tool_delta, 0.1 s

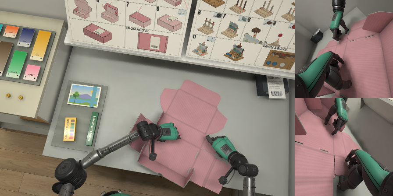R 303 1214 144, -7 98 20, -60 -20 78, 31, tips 15 15 107, 16 78 107, 6 44 75, -10 40 66, -22 39 59. L 97 1201 176, 1 100 0, -99 1 -12, 41, tips 14 -7 124, 15 -83 125, 7 -43 73, -10 -41 65, -21 -39 58. Base. Camera 2018, 0 95 30, 100 0 0

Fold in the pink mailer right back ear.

R501507497500501500498t501501499i500500499m500500500r500500501l500500500 L499502514499501500503t500501500i500496501m500500499r500500500l500500500 B500500500
